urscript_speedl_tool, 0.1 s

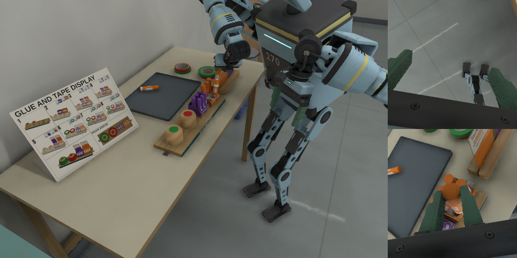R 104 616 1178, -28 69 67, 96 17 22, 23. L 276 547 735, -18 98 -10, -35 3 93, 110. Base. Camera 833, -2 64 77, 100 3 0

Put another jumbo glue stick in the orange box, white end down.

speedl(in_tool([-0.103, 0.024, 0.075, -0.15, 0.27, -0.56]), a=5) # right
rq_move(210) # right
speedl(in_tool([0.000, 0.000, 0.000, 0.00, 0.00, 0.00]), a=5) # left
rq_move(1) # left
set_base([0.000, 0.000, 0.00])
